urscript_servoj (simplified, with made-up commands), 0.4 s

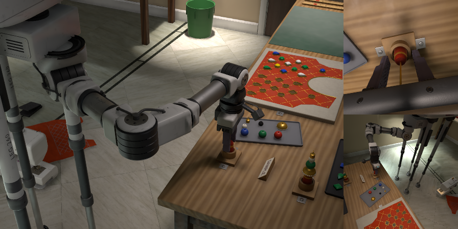R joints 34 93 -90 112 -88 89 -102, 671 174 59, 2 0 -100, 0 -100 0, 42. Torso joints 545. Camera 977 -890 907, -35 75 -56, 91 42 0
servoj([0.5868, 1.6255, -1.5635, 1.9516, -1.5343, 1.5585, -1.7778])
rq_move(157)
set_torso([0.545])

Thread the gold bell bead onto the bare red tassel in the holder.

servoj([0.5868, 1.6477, -1.5288, 1.9450, -1.4922, 1.5828, -1.7824])
